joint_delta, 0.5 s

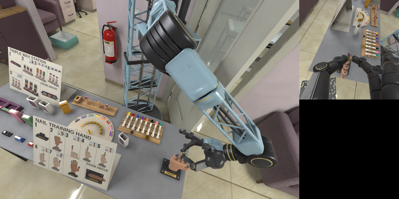R joints 29 79 57 85 102 -99 76, 702 -78 268, -38 -52 -76, -87 48 11, 9, tips 0 -16 175, 30 101 174, 0 16 177, -30 98 175. Torso joints 799. Base. Camera 819 -395 884, -57 33 -76, 33 93 15

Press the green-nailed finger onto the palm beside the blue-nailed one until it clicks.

R497507495496496505501491t500520491i500500500m500469484r500500500 B500500500
